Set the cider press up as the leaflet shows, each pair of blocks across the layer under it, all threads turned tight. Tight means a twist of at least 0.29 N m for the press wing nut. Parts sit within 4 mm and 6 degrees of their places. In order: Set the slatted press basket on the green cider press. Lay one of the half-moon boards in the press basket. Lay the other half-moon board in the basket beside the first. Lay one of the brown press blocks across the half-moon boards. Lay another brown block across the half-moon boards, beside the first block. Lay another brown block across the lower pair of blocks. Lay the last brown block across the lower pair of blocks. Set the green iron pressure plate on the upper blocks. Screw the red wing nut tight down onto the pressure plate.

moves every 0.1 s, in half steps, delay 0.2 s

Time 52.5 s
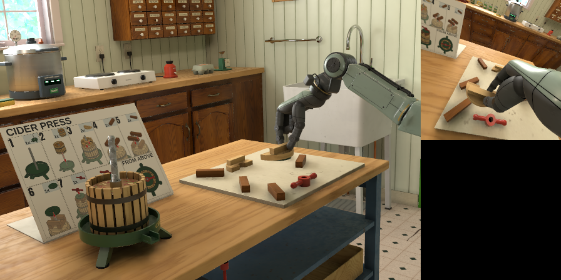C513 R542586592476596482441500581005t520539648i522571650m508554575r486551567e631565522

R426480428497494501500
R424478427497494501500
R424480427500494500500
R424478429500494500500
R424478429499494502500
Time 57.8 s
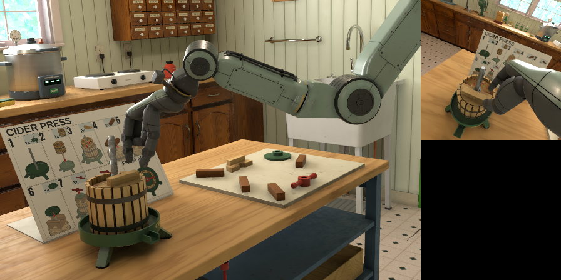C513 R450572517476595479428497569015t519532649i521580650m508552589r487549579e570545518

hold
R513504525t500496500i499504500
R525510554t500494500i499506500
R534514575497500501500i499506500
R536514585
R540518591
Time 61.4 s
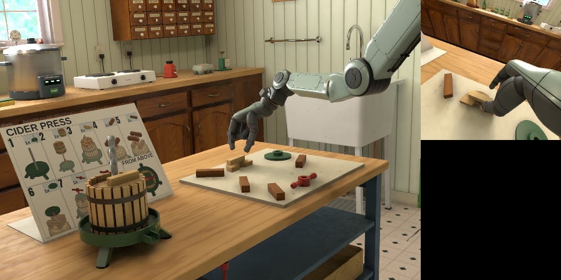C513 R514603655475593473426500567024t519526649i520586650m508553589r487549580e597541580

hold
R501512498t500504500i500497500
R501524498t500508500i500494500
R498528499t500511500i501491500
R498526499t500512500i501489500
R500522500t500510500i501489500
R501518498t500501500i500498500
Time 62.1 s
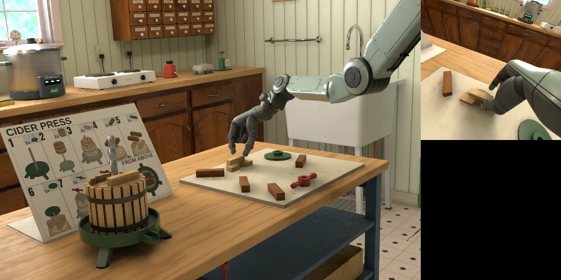C513 R514607655475593473426500567014t519533649i520581650m508552589r487549580e596540581

R500510500500500500500t501503498i501497498m500500498r500500498
Rt501508497i501493497m500500496r500500496
Rt501509497i501491497
Rm500500496r500500496
Rt501509498m500500496r500500497
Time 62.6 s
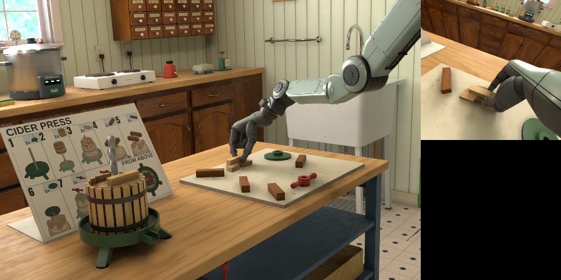C513 R514611655475593472426500567004t520540648i521574649m508553587r487549578e595539582

Ri501492498m500500496r500500497
Rm500500496r500501497
Ri502491498m500500496r500501497
hold
Rt501509497i502490497m500500497r500501497
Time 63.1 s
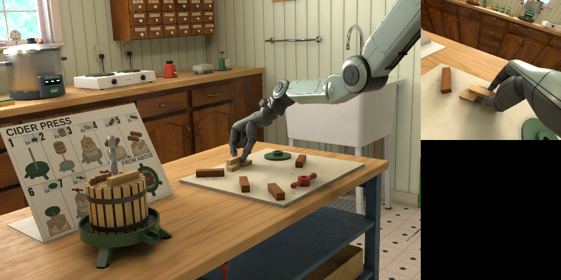C513 R514611655475593473426500567003t520541648i521573649m508553581r487549573e595539582

R501496498
R498478495t501510497i501490497m500501498r500501497
R494460489
R482452471
R467452449
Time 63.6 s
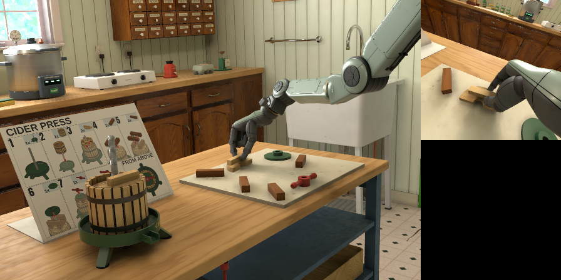C513 R513609655475593473426500567003t520541648i522573649m509553577r487551569e596540581

R455456431
R446460421
R445464414
R443470413
R443472413
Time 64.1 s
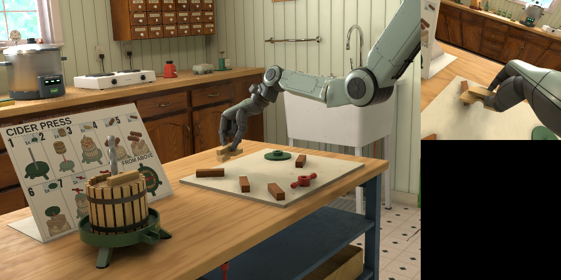C513 R504596640475593473426500567004t519541648i522573649m509554576r487551568e595547570

R443472413
R443474413
R443474413
R443472413
R443474413
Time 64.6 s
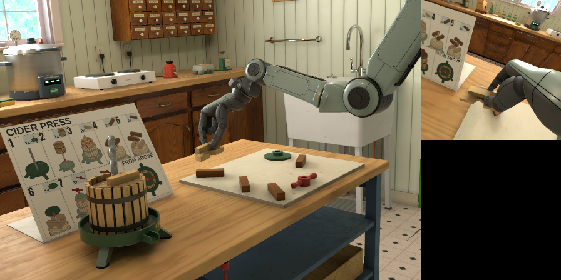C513 R488589616475593473426500567004t519541648i522573649m509554576r487551568e591550558

R443474413
R443472413
R443472413
R443474413
R443474413498502499500
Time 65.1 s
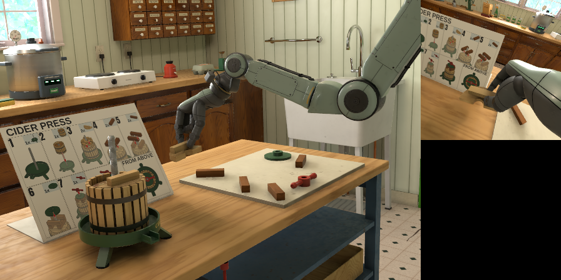C513 R471581592475593473426500567004t519541648i522573649m509554576r487551568e584550549

R445474414
R443472413499500502500
R443472413
R443470413
R443472413
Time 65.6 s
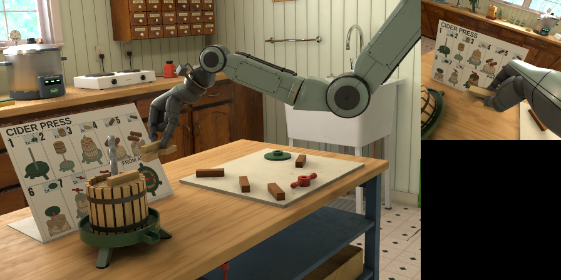C513 R455574568475593472426501568004t519541648i522573649m509554576r487551568e573546541

R446476412
R447478410t503510497r500501500
R453486411
R459494411
R478510423
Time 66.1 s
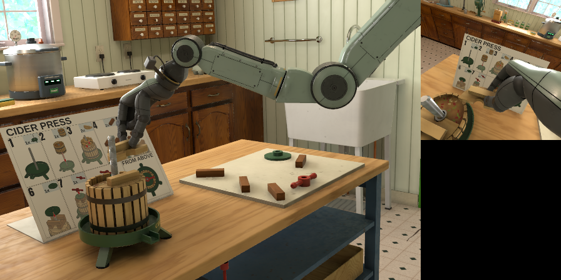C513 R439567544475593472426500568004t520541648i522573649m509554576r487551568e561538532

R493520440
R505524463
R510520482
R509512495
R503504497500500500500
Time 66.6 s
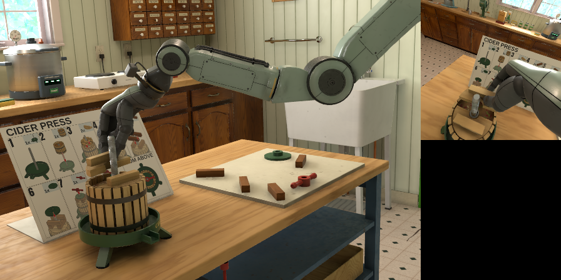C513 R434570525475593472426500568004t521541648i522573649m509554576r487552568e558535523

hold
R500500500
hold
hold
R505504498499502502500
R509508495498502506500
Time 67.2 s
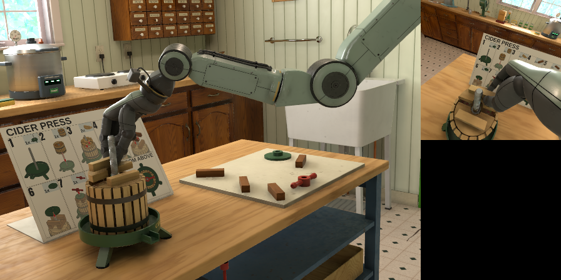C513 R435572524475593472426500568004t521541648i522573649m509554576r487552568e559536523

R509514495499502508500
R508518497499502508500
R503518497498502506500
R500520500t501510497
R500516500
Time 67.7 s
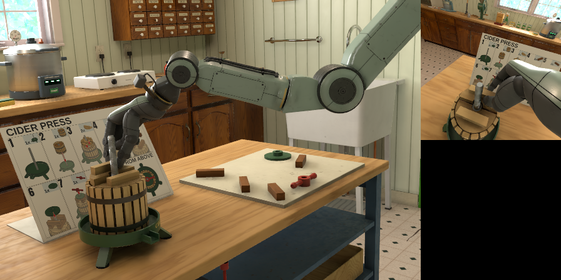C513 R436575524470591472428497569004t521541648i522573649m509554576r487552568e563540522

R500512500
hold
hold
hold
Rt501507498i501493498
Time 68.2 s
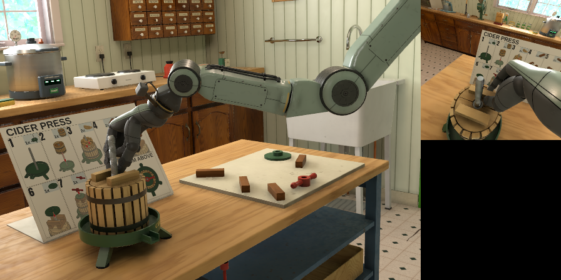C513 R436579523469591472428497569004t520541648i522573650m509554576r487552568e564541522

Rt500502499i500498499
R500498500t500499500i500501500
hold
Rt500499500i500501500
R500496500
R502488501t500497500i499503500
R504480502t500497500
R508474508t500496500m500500501r500499501
R512472514t500497500i500501500m500498504r500498506
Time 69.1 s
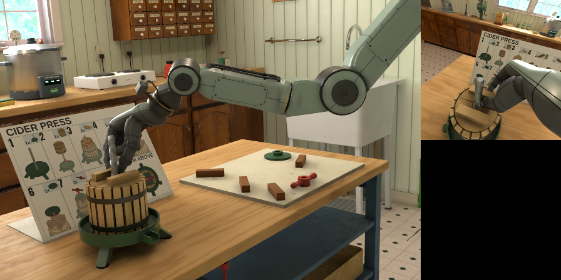C513 R436577523469591472428497569007t520538648i521576650m509554576r487552568e564541522

R513480514t500497500i500501500m500499509
R513492514i500502500m499500506r500499506
R509498510m500500504r500499506
Rm500500503r500499506
hold
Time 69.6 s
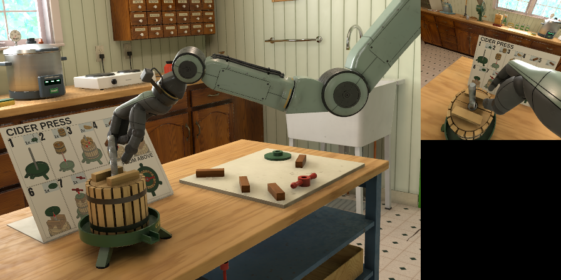C513 R439572526469591472428497569013t520534648i521579650m508552583r487550574e565542524

Rm500500503
Rm499500503
hold
Rm500500502
hold
R503502503t500496500i499503500
R525508513501504498500t500493500i499506500
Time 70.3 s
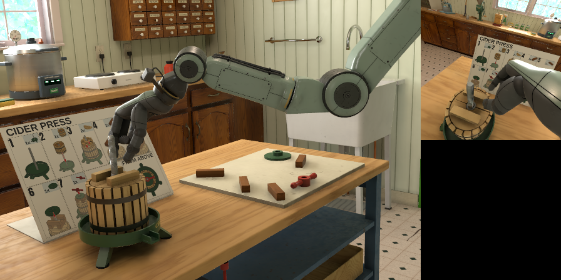C513 R440572527469591472428497569014t520533648i521580650m508552589r487549579e566542524

R550516525501506498500t500490500i499509500
R571522537501510498500t500489500i500511500
R584526544501514498500t500488500i500511500
R589530546502516496500t500488500i500511500
R591530547502518494500t500488500i500511500
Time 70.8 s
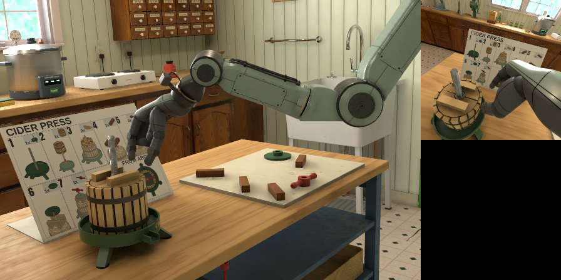C513 R452576533468591474433498574031t520522648i520591650m508552589r487549579e574548525

R591530547502520494500t500489500i500511500
R591532547502520496500t500489500i500511500
R593532548502520494500t500489500i500511500
R593530548502520494500t500488500i500511500
R590530549502520494500t500489500
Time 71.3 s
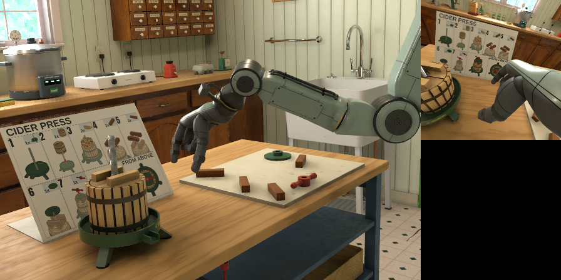C513 R477584547467593481447498585057t520504648i520609650m508552589r487549579e595559526

R590532549502520494500t500492500i500506500
R593532548502520494500i500504499
R593532548500520494500
R590530549500520494500
R590532549502520494500
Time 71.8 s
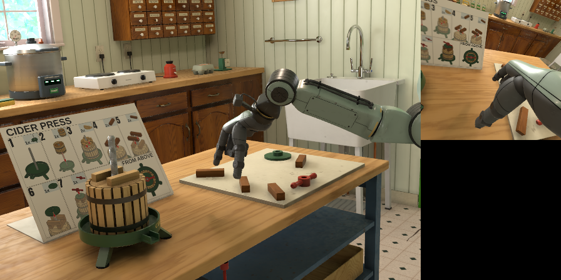C513 R503592560468594489464499593077t519490648i520620650m508552589r487549579e615564525

R587534545502518496500
R584532544502516496500
R571530538502514496500
R557528530502512496500
R537526520
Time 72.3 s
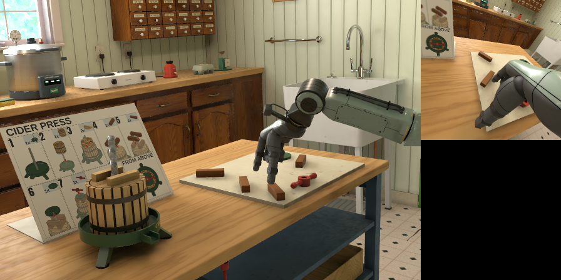C513 R527601573470595494480500598075t519490648i520616651m508552589r487549579e634565522

R519520510501504498500
R507512503
R502506501
R500502500500500500500
hold
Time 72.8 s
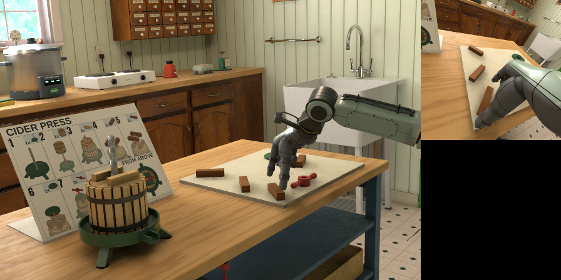C513 R535606576471596496485500599075t519490648i520616651m508552589r487549579e640565519

hold
R500512500t500505500i500502499
R500524500t500509500i500498499
R500530500t500511500i500495499
R500528500t500511500i500496498
R500524500t500506500i500498498
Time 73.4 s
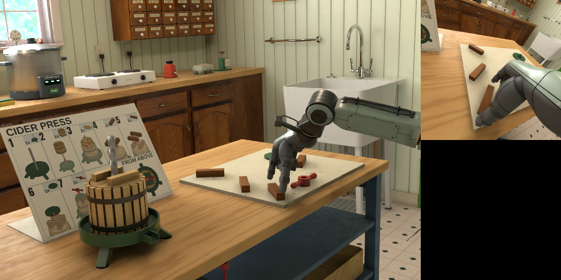C513 R535609576471596496485500599068t520495649i520613652m508552589r487549579e640565519

R503518499t500501500
R501510498t500505501i500498501r500500499
Rt500511501i500491502m500500497r500500496
Rt500516500i500486501m500500496
Rr500500496
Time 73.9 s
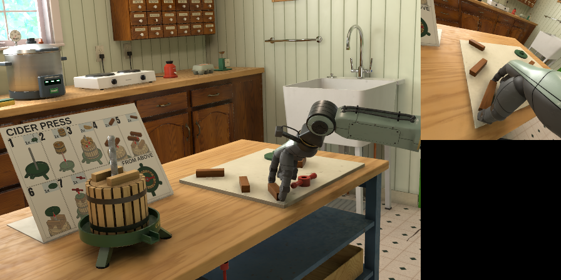C513 R535615576471596496485500599059t520503649i520611650m508552589r487549579e641565519

Ri501486501m500500496r500500497
Rm500500496r500500497
Rm500500496r500501497
Rm500500496r500501497
R500496500498498499500
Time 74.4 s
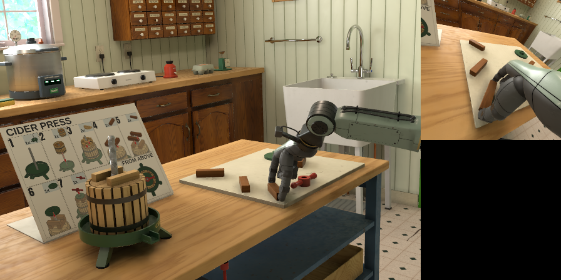C513 R535615576471596496485500599056t519506649i520610651m508552583r487549573e640565519

R496480498m500500496r500501497
R489462495499498502500
R470452483499494502500
R451448471498490499500m500502498r500501498
R435448459499486497500
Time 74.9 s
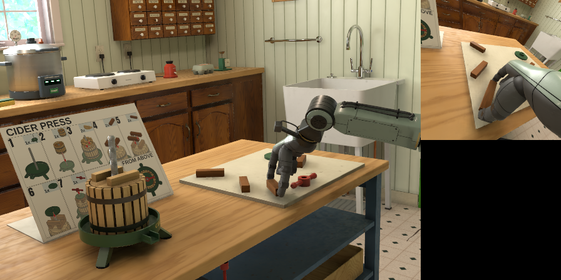C513 R534610576471596495484500599056t519506649i520610651m508552577r487550569e640565519

R422452454500484500500
R417456450500482500500
R416460447500480500500
R416462447499480502500
R415464449497480501500
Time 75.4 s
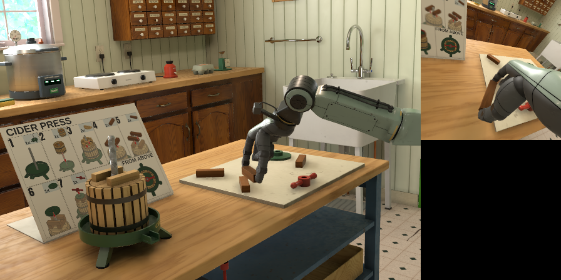C513 R515597565472596491471500596057t519506649i520610651m508554576r487551567e625565524

R413462448497480501500
R413462448500480500500
R414464446500480500500
R416464447499480502500
R416462447499480502500
